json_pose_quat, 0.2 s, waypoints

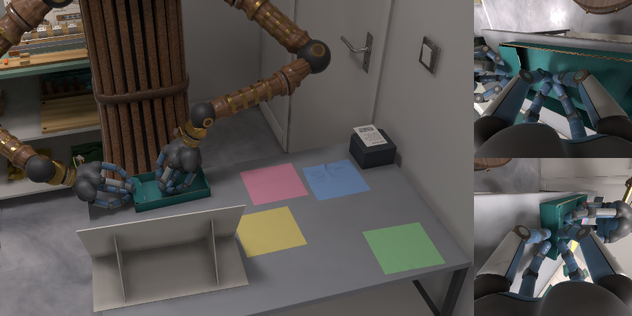R 475 -140 39, -3 84 -54, 69 40 60, 22, tips 0 -20 179, 22 2 180, 2 22 180, -20 0 179. L 473 -14 23, 2 -47 -88, -73 60 -34, 10, tips 0 14 177, 16 0 179, 0 -16 179, -16 -2 178. Base. Camera 1927 -187 1296, -75 21 -62, 28 96 -1
{"right": {"position": [0.475, -0.140, 0.039], "rotation": [0.190, -0.319, -0.816, -0.443], "gripper": 0.022, "thumb": [0.000, -0.020, 0.179], "index": [0.022, 0.002, 0.180], "middle": [0.002, 0.022, 0.180], "ring": [-0.020, 0.000, 0.179]}, "left": {"position": [0.473, -0.014, 0.023], "rotation": [0.086, 0.385, -0.890, 0.227], "gripper": 0.010, "thumb": [0.000, 0.014, 0.177], "index": [0.016, 0.000, 0.179], "middle": [0.000, -0.016, 0.179], "ring": [-0.016, -0.002, 0.178]}, "base": [0.000, 0.000, 0.000]}

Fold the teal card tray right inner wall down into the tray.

{"right": {"position": [0.476, -0.140, 0.031], "rotation": [0.188, -0.321, -0.819, -0.436], "gripper": 0.007, "thumb": [0.000, -0.019, 0.179], "index": [0.013, -0.005, 0.177], "middle": [-0.006, 0.014, 0.177]}, "left": {"position": [0.473, -0.013, 0.007], "rotation": [0.087, 0.388, -0.890, 0.223], "gripper": 0.050, "thumb": [0.000, 0.052, 0.188], "index": [0.020, 0.000, 0.179], "middle": [0.000, -0.020, 0.179], "ring": [-0.064, 0.003, 0.189]}}
